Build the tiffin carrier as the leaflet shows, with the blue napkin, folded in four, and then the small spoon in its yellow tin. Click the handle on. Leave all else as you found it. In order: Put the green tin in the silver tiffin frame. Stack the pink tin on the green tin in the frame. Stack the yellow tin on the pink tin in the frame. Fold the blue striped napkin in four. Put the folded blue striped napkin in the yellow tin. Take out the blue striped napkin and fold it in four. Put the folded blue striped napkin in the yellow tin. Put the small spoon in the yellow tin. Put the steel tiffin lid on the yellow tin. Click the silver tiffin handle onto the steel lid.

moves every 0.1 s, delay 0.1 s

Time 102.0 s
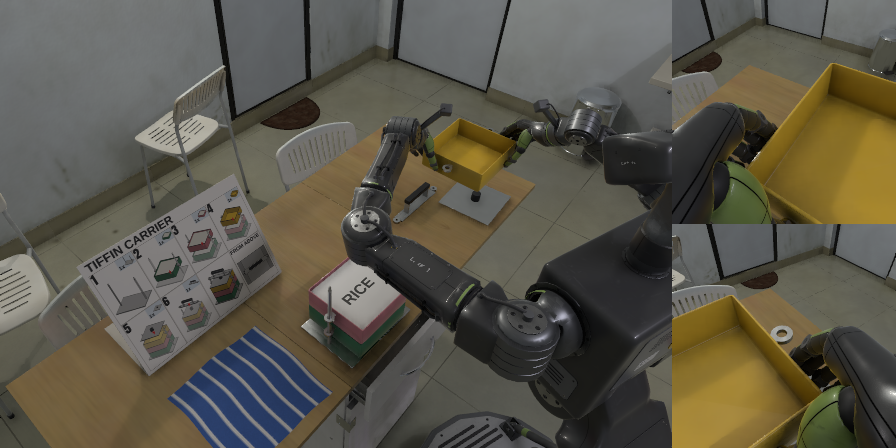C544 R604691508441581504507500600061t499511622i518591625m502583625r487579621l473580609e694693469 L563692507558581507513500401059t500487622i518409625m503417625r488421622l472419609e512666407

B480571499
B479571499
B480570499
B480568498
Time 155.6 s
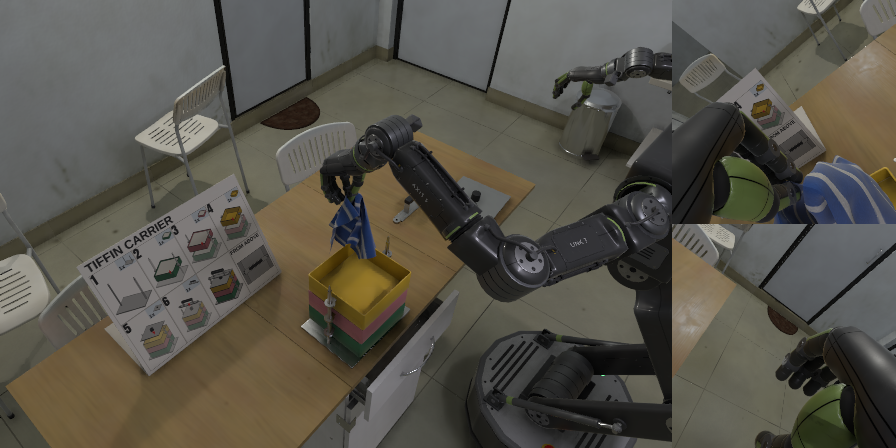C544 R681698592485598515431479569048t515515624i521578625m504579625r487579622l472581609e779659549 L509670449500600500573500432000t513463625i521452625m504450624r487453622l472451609e573652382

L500506499
L500513498
L499520497
L499523496
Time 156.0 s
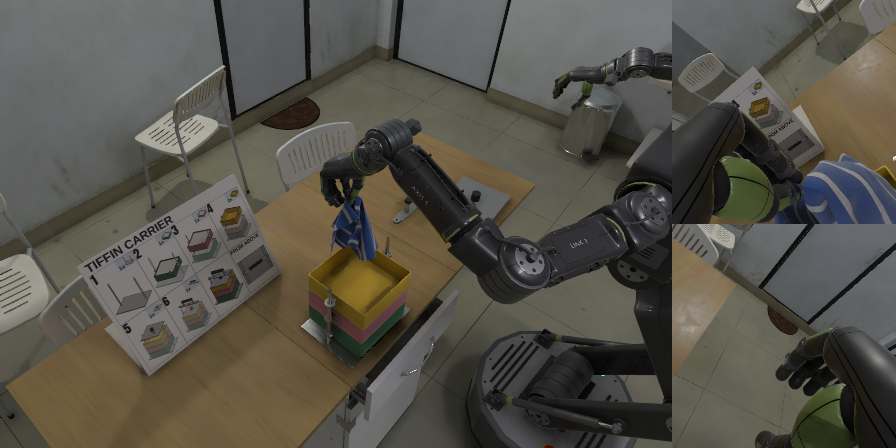C544 R681698592485598515431479569048t515515624i521578625m504579625r487579622l472581609e779659549 L509674448500600500573500432000t513462625i521452625m504450624r487453622l472451609e574654380

L500520497500499501500
L500514498
L501506499
hold
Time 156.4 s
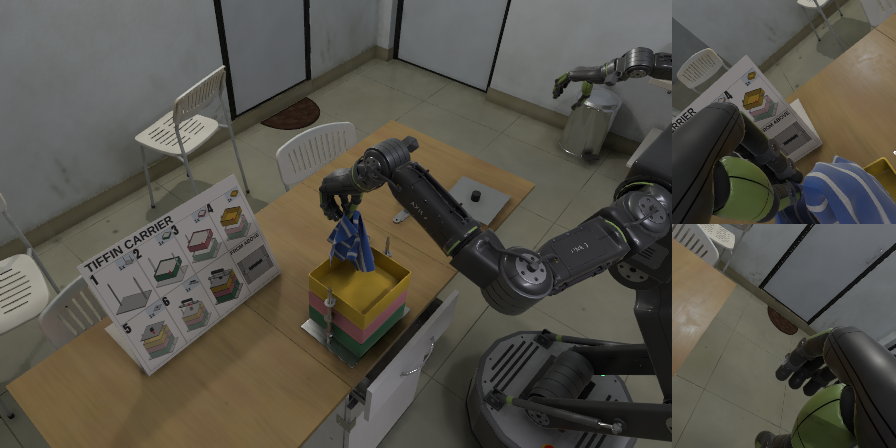C544 R681698591485598515431479569048t515515624i521578625m504579625r487579622l472581609e779659549 L508682447500600500574500432000t513462625i521452625m504450624r487453622l472451609e575656378

L501499500
hold
hold
hold
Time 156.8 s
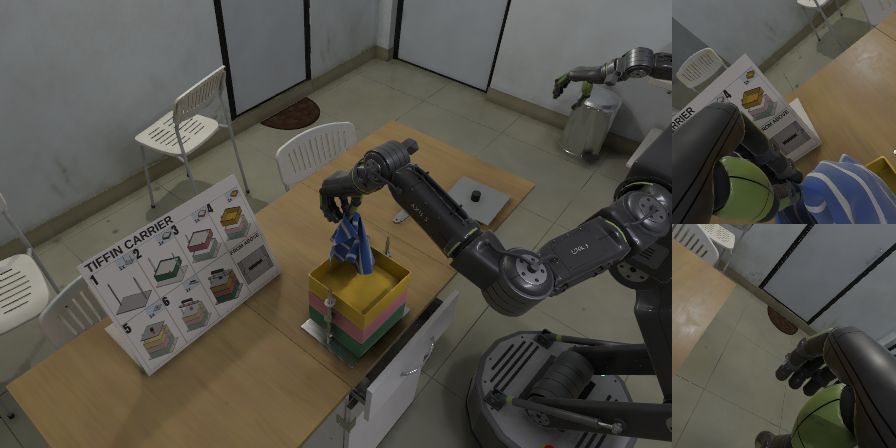C544 R681698592485598515431479569048t515515624i521578625m504579625r487579622l472581609e779659549 L508682447500600500574500432000t513462625i521452625m504450624r487453622l472451609e575656378

hold
hold
hold
hold
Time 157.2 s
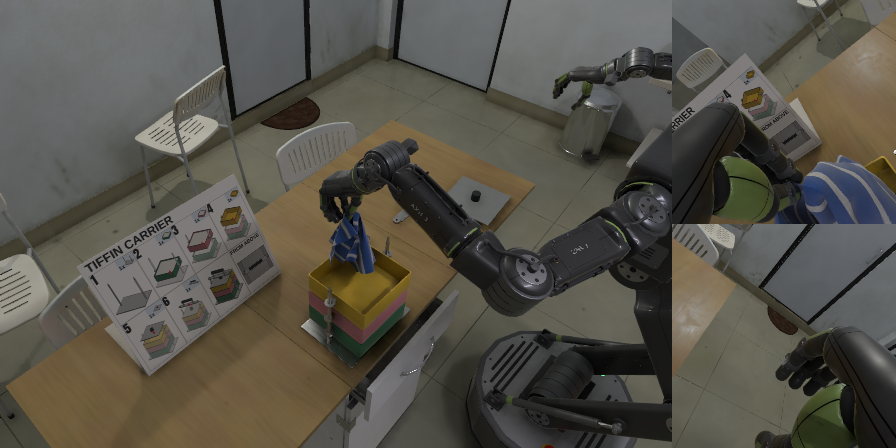C544 R681698592485598515431479569048t515515624i521578625m504579625r487579622l472581609e779659549 L508682447500600500574500432000t513462625i521452625m504450624r487453622l472451609e575656378

hold
hold
hold
L501510501
L500522502
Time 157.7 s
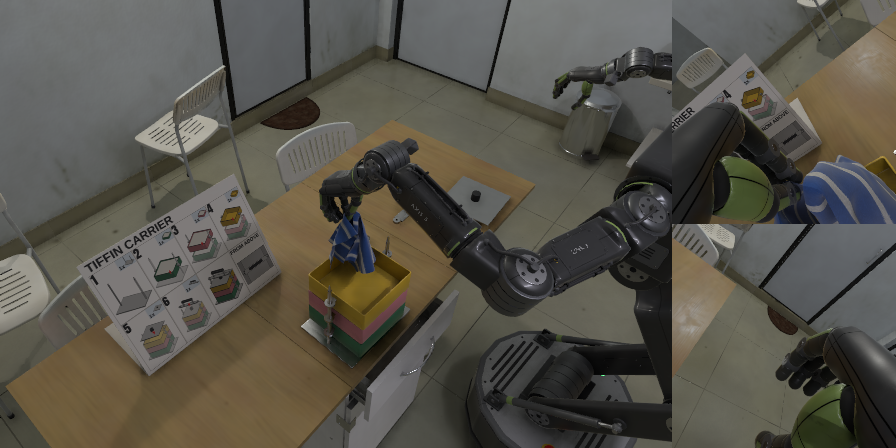C544 R681698592485598515431479569048t515515624i521578625m504579625r487579622l472581609e779659549 L508684448500600500574500432000t513462625i521452625m504450624r487453622l472451609e575656378

L500530501
L500532500
L503532498
L506531496
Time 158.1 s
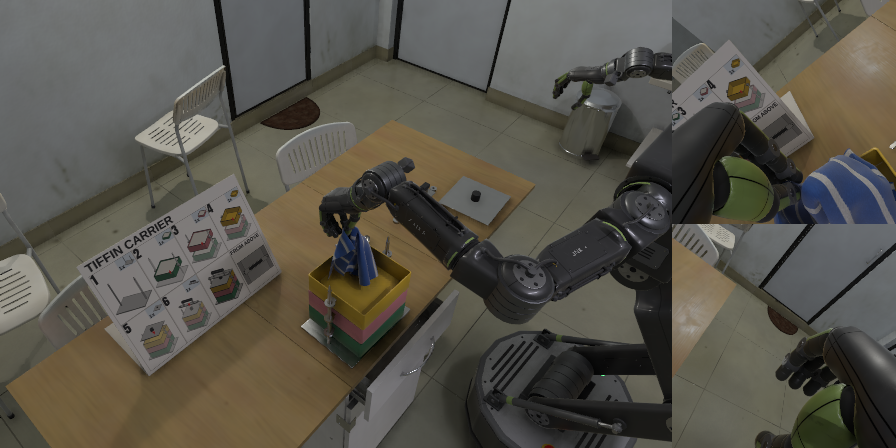C544 R681698592485598515431479569048t515515624i521578625m504579625r487579622l472581609e779659549 L508698448500600500574500432000t513462625i521452625m504450624r487453622l472451609e576659376

L512528490500500500500
L517524486
L519522483499500498500
L519522482498500497500
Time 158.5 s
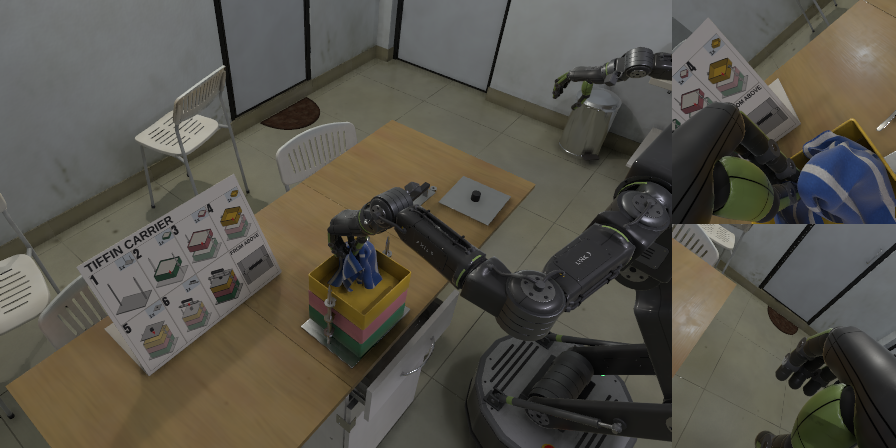C544 R681698591485598515431479569048t515515624i521578625m504579625r487579622l472581609e779659549 L514709442501600499573499432000t513462625i521452625m504450624r487453622l472451609e581662369

L518522483497500497500
L517523484496500497500
L516524485496500496500
L516525486497500496500
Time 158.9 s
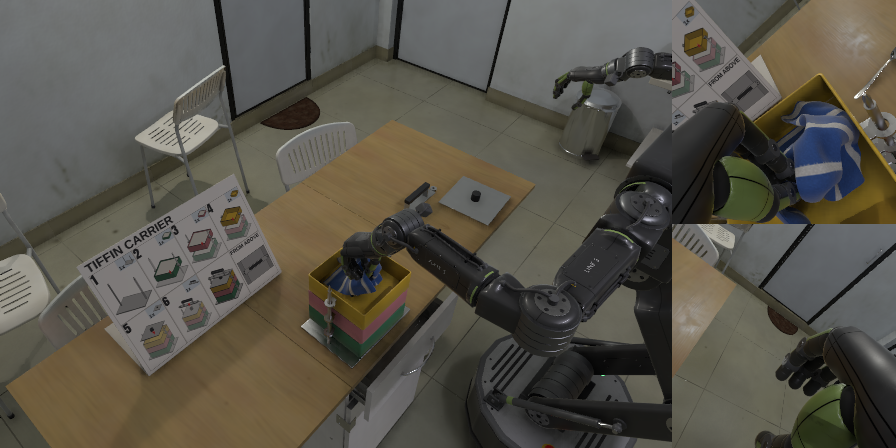C544 R681698591485598515431479569048t515515624i521578625m504579625r487579622l472581609e779659549 L522719435505600494573492432000t513462625i521452625m504450624r487453622l472451609e586664364

L514523488497500496500
L511518491497500497500
L506510494498500498500
hold
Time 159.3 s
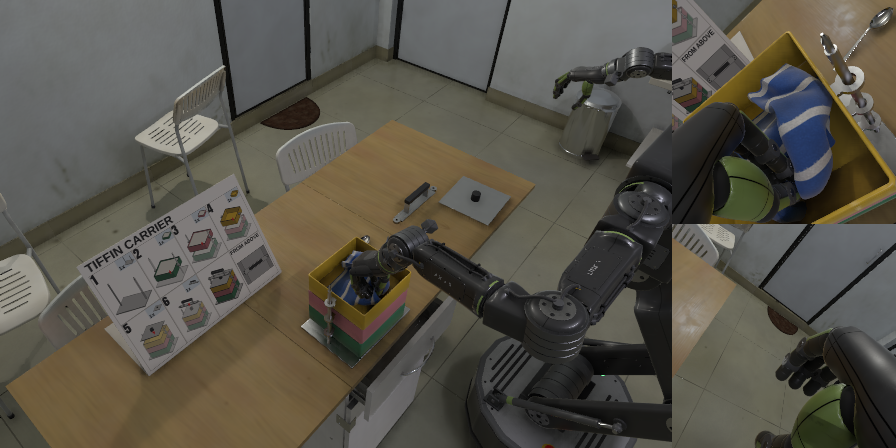C544 R681698591485598515431479569048t515515624i521578625m504579625r487579622l472581609e779659549 L527727431510599491573486433000t513462625i521452625m504450624r487453622l472451609e587664362

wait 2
L500499501
hold
L499500501
hold
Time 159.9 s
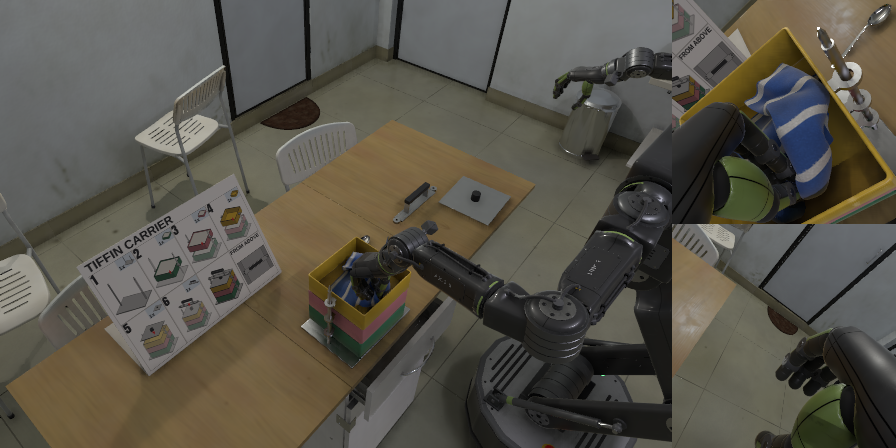C544 R681698591485598515431479569048t515515624i521578625m504579625r487579622l472581609e779659549 L526727431510599490573486433000t513462625i521452625m504450624r487453622l472451609e587664362

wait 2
Lt504483494i499507497m501501499r500499500l500499500
Lt503493497i500498500m500495501r500492500l499494500
Lt503504499i500488501m500488501r500488501l499488501
Lt502508499i500484501m500487501r500485500l500486500
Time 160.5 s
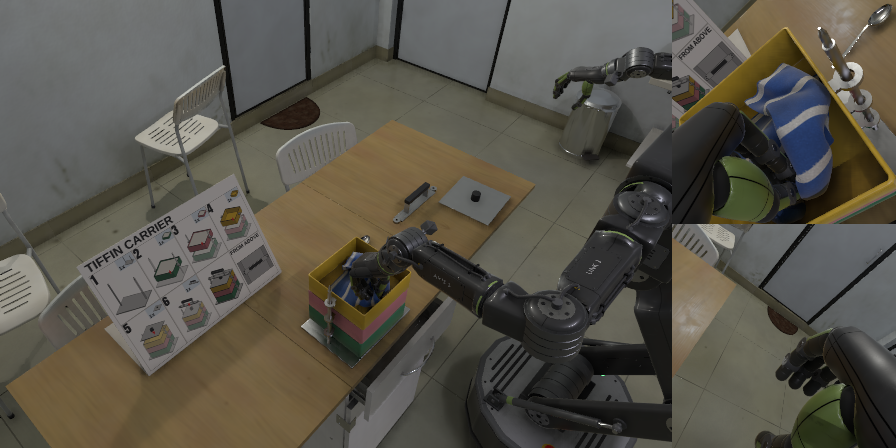C544 R681698591485598515431479569048t515515624i521578625m504579625r487579622l472581609e779659549 L526728431510599490573486433000t512463625i521451625m504448624r487449622l472448609e587664362

Lt502510500i500482500r500489500
Lt500507500i500490499l501493499
Lt500502500i500495499r500497500
Li500500499
